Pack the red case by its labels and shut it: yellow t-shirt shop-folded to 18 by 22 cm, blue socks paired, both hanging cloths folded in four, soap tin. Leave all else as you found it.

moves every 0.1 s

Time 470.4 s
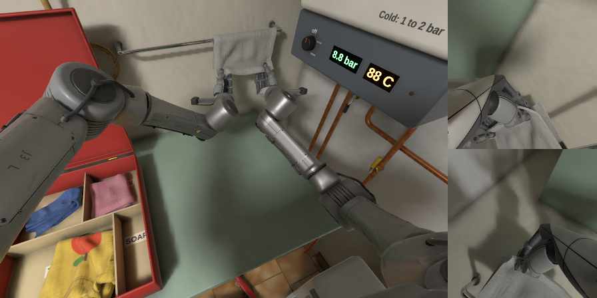C546 R542588443486449585492586550000t517540635i524553635m509553636r489552632e580616311 L500586425505452588496412452000t517458635i526446636m502448636r488450631e440546321 E488546

R504495474495499498500t504534484 L500497472496499498500t504467485
R503495474495499498500t504534484e521497493 L500498473495499497500t504467485
R501496475494499497500t504534484e519496493 L499498474494498497500t504467485
R499496476493498497500t504534484e519494496 L497498474494498497500t504468485
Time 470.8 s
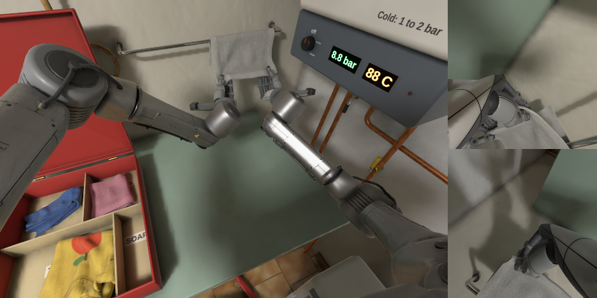C546 R543588433483456588494590543000t517540635i524553635m509553636r489552632e591615307 L500586414502459591494409459000t517458635i526446636m502448636r488450631e436539321 E488546

R498495476493498496500t504534484 L497498474494498497500t504468485
R497495475493498496500t504534484 L497497474494498496500t504468485
R495495475493499496500t504534484 L496497474493498496500t504468485
R493495476492499497500t504534484 L495498474493498496500t504468485
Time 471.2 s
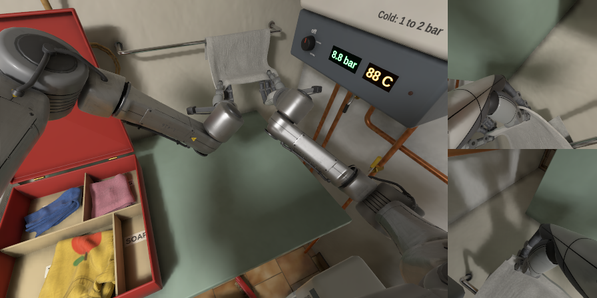C546 R542587422478467592498594533000t517540635i524553635m509553636r489552632e599612305 L499586403498469595490406469000t517458635i526446636m502448636r488450631e431534320 E488546

R492495476492498497500t504534484 L494498474493498496500t504468485
R492496477493498496500t504534484 L493497475494498497500t504468485
R492496477493499496500t504534484 L493497475494498497500t504468485
R491496477493499496500t504534484e501495504 L492498475493498496500t504468485e490489497
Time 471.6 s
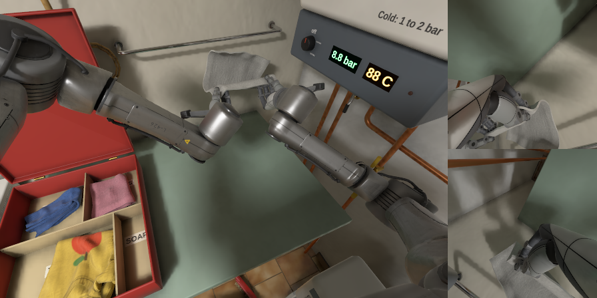C546 R539586413475478594502597523000t517540635i524553635m509553636r489552632e603608306 L496586393494479598487403478000t517458635i526446636m502448636r488450631e426530319 E488546

R490498477493499497500t504534484 L491499475493499496500t504468485
R489499478494499497500t504534484 L490499476494499497500t504468485
R488499478494500497500t504534484 L489499477494499497500t504468485
R487499478493500497500t504534484 L489499477494499496500t504468485
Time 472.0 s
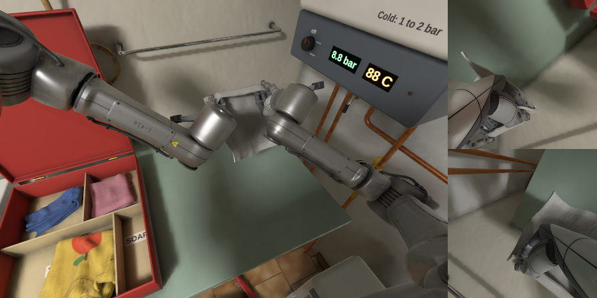C546 R534586404473489596507599514000t517540635i524553635m509553636r489552632e603607307 L492586383493489599482402488000t517458635i526446636m502448636r488450631e420526317 E488546

R487499479493500497500t504534484 L487500477494499496500t504468485
R485500480494499496500t504534484 L486501478494499497500t504468485
R484500481494499496500t504534484e487500509 L485501479494499497500t504468485
R483500482494500497500t504534484 L484501480494499497500t504468485
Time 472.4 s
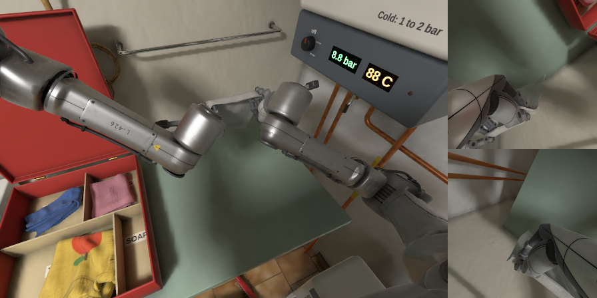C546 R528587395471499596512599504000t517540635i524553635m509553636r489552632e600606310 L486588374491498600477403496000t517458635i526446636m502448636r488450631e412523315 E488546

R482500483494501497500t504534484 L482501481494500496500t504468485
R482501484494500497500t504534484 L481501483494500496500t504468485
R482501485495500497500t504534484 L481502485494499497500t504468485
R485501488495500498500t504534484 L484502487495499498500t504468485
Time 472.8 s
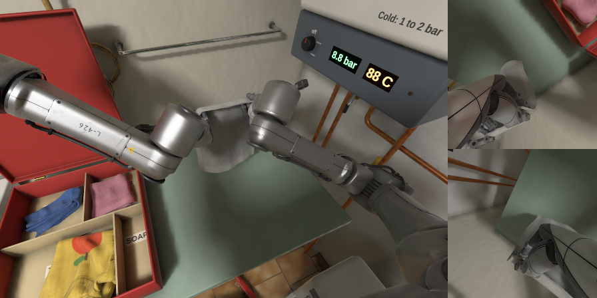C546 R521589389472508596516599496000t517540635i524553635m509553636r489552632e594605315 L479589367491508599473404505000t517458635i526446636m502447636r488450631e403522311 E488546

R488500491496500498500t504534484 L487501489497500498500t504468485
R492500494t504534484 L491500493498500499500t504468485
Rt504534484 Lt504468485
Rt504534484 L499499498t504468485
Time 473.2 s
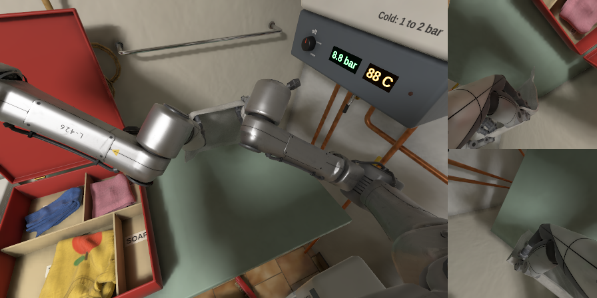C546 R518589386472512595518598493000t517540635i524553635m509553636r489552632e591605317 L475590365491512599471405509000t517458635i526446636m502447636r488450631e399521309 E488546

Rt504534484 Lt504468485
R500499499t504534484 Lt504468485
Rt504534484 Lt504468485
Rt504534484 Lt504468485
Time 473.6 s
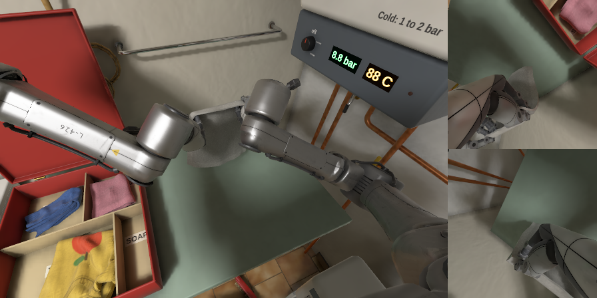C546 R518589386472512595518598493000t517540635i524553635m509553636r489552632e590605317 L475590364491512599471405509000t517458635i526446636m502447636r488450631e398521309 E488546

Rt504534484 Lt504468485
Rt504534484 Lt504468485
Rt504534484 Lt504468485
Rt504534484 Lt504468485
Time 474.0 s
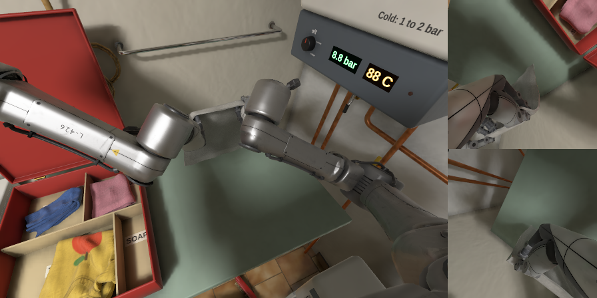C546 R518589386472512595518598493000t517540635i524553635m509553636r489552632e590605317 L475590364491512599471405509000t517458635i526446636m502447636r488450631e398521309 E488546

Rt504534484 Lt504468485
Rt504534484 Lt504468485
Rt504534484 Lt504468485
Rt504534484 Lt504468485
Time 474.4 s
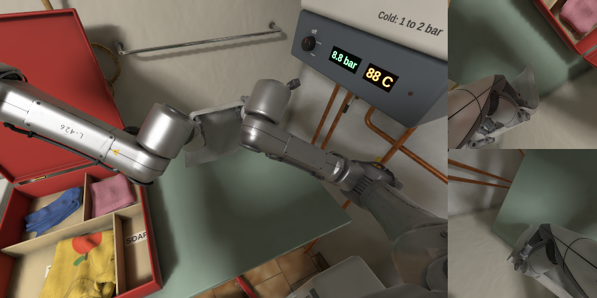C546 R518589386472512595518598493000t517540635i524553635m509553636r489552632e590605317 L475590364491512599471405509000t517458635i526446636m502447636r488450631e398521309 E488546

Rt504534484 Lt504468485
Rt504534484 Lt504468485
Rt504534484 Lt504468485
Rt504534484 Lt504468485
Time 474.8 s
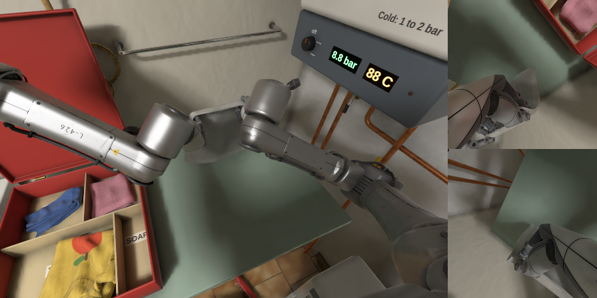C546 R518589386472512595518598493000t517540635i524553635m509553636r489552632e590605317 L475590364491512599471405509000t517458635i526446636m502447636r488450631e398521309 E488546

Rt504534484 Lt504468485
Rt504534484 Lt504468485
Rt504534484 Lt504468485
Rt504534484 Lt504468485
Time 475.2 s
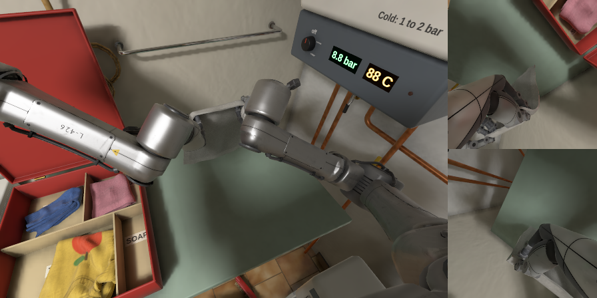C546 R518589386472512595518598493000t517540635i524553635m509553636r489552632e590605317 L475590364491512599471405509000t517458635i526446636m502447636r488450631e398521309 E488546

Rt504534484 Lt504468485
Rt504534484 Lt504468485
Rt504534484 Lt504468485
Rt504534484 Lt504468485
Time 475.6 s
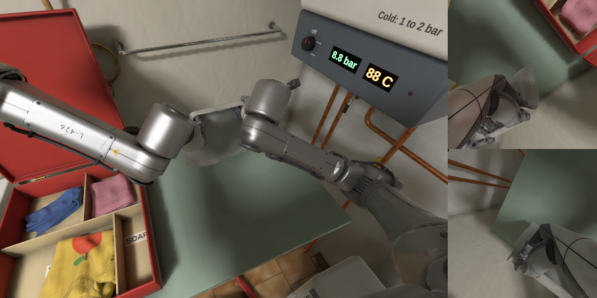C546 R518589386472512595518598493000t517540635i524553635m509553636r489552632e590605317 L475590364491512599471405509000t517458635i526446636m502447636r488450631e398521309 E488546

Rt504534484 Lt504468485
Rt504534484 Lt504468485
Rt504534484 Lt504468485
Rt504534484 Lt504468485
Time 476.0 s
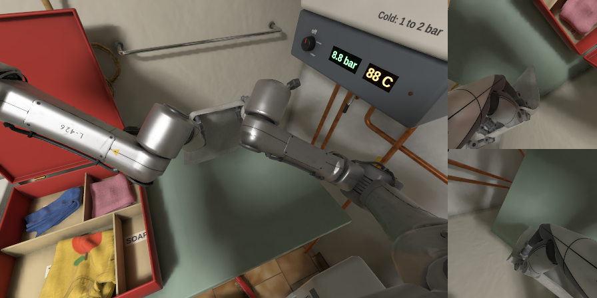C546 R518589386472512595518598493000t517540635i524553635m509553636r489552632e590605317 L475590364491512599471405509000t517458635i526446636m502447636r488450631e398521309 E488546

Rt504534484 Lt504468485
Rt504534484 Lt504468485
Rt504534484 Lt504468485
Rt504534484 Lt504468485
